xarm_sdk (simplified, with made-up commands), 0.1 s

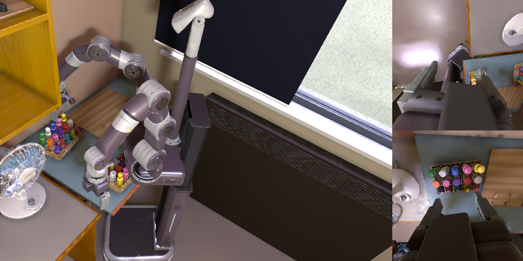R 477 -233 228, 0 0 -100, -40 -92 0, 80. L 252 332 355, 1 0 -100, 59 -81 0, 94. Base. Camera 191 1021 1426, -24 -69 -69, -97 12 21
right.set_servo_cartesian([477.2, -233.2, 228.4, 179.9, -0.2, -23.3])
right.set_gripper_position(727)
left.set_servo_cartesian([251.8, 332.3, 354.5, 179.8, -0.8, 35.9])
left.set_gripper_position(850)
base.move(0.0, 0.0, 0.0)

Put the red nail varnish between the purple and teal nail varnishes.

finish()
